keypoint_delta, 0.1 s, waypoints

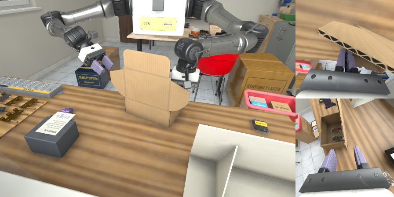R -176 282 676, 69 61 -39, -50 1 -87, 48. L 139 349 576, 1 100 0, -95 1 31, 6. Base. Camera 480, 0 54 84, 100 -1 0

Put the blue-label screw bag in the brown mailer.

R501499501499502499498502500 L422500540504501502493501499 B500500500
